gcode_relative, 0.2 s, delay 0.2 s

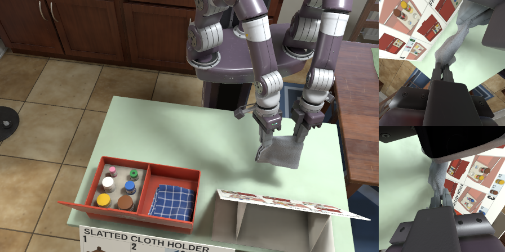R 441 -51 254, 26 10 -96, 95 17 27, 10. L 442 63 252, 25 -8 -96, -95 -20 -23, 8. Base. Camera 984 -412 1155, -57 11 -81, 15 99 3

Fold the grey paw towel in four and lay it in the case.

T1 G91 G1 X0.0 Y0.0 Z0.0 A0.0 B0.0 C0.0 S5.4
T2 G91 G1 X0.1 Y0.6 Z0.6 A0.0 B0.0 C0.0 S4.5
